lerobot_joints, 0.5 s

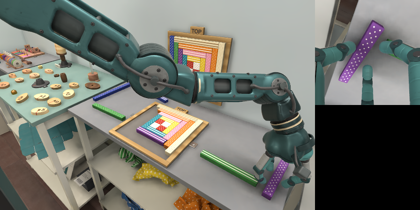R joints 16 46 38 -34 -61 -119, 613 -212 38, 0 1 -100, -40 92 1, 44, tips 0 -30 152, 26 15 153, -26 15 153. Torso joints 708. Base. Camera 216 -421 472, 31 80 -52, 93 -38 -3
{"j1.pos": 16.4, "j2.pos": 46.1, "j3.pos": 38.1, "j4.pos": -33.8, "j5.pos": -61.0, "j6.pos": -119.3, "grip.pos": 30, "thumb_x.pos": 0.0, "thumb_y.pos": -30.1, "thumb_z.pos": 152.4, "index_x.pos": 26.1, "index_y.pos": 15.0, "index_z.pos": 152.7, "middle_x.pos": -26.2, "middle_y.pos": 15.1, "middle_z.pos": 152.6, "t1.pos": 708.1, "forward.pos": 0.0, "left.pos": 0.0, "turn_left.pos": 0.0}

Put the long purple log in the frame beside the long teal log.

{"j1.pos": 16.3, "j2.pos": 46.0, "j3.pos": 37.4, "j4.pos": -34.3, "j5.pos": -60.2, "j6.pos": -118.6, "grip.pos": 30, "thumb_x.pos": 0.0, "thumb_y.pos": -30.1, "thumb_z.pos": 152.4, "index_x.pos": 26.2, "index_y.pos": 15.0, "index_z.pos": 152.6, "middle_x.pos": -26.6, "middle_y.pos": 14.8, "middle_z.pos": 152.5, "t1.pos": 708.0, "forward.pos": 0.1, "left.pos": 0.0, "turn_left.pos": 0.0}
